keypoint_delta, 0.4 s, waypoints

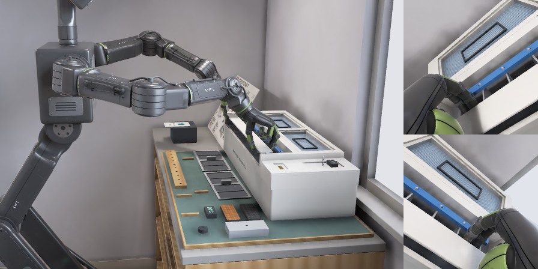R 193 454 1546, 5 100 2, 98 -6 17, 35, tips 16 23 124, 24 73 126, 6 72 125, -10 43 56, -22 42 51. L 131 459 1970, 6 100 2, -99 6 -16, 35, tips 15 -23 124, 24 -73 125, 6 -73 125, -10 -43 56, -22 -42 51. Base. Camera 639, 0 26 97, 100 -1 0

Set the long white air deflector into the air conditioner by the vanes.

R499507499515499502486501496t499518496i499491498m499491497r500500500l500500500 L499500501516499503486501498t501483496i499509498m500509497r500500501l501500500
